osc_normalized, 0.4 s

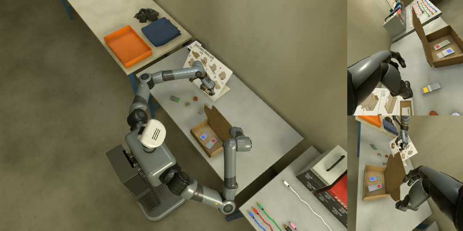R 495 -174 1166, 1 0 -100, 63 78 1, 62, tips 17 7 124, 27 86 125, 6 86 125, -16 86 121. L 638 233 1044, -1 -1 -100, -41 91 0, 25, tips 17 -17 107, 27 -75 109, 6 -43 75, -13 -40 67. Base. Camera -45 -431 2438, 24 41 -88, 83 -55 -3

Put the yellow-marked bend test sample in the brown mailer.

[0.000, 0.000, 0.000, 0.000, 0.000, 0.000, -0.29, 0.000, 0.000, 0.000, 0.000, 0.000, 0.000, 0.000, 0.000, 0.000, 0.000, 0.000, 0.000, 0.007, 0.003, -0.672, 0.003, 0.001, 0.005, 0.47, 0.000, 0.000, 0.000, 0.000, 0.000, 0.000, 0.000, 0.000, 0.000, 0.000, 0.000, 0.000, 0.000, 0.000, 0.000]
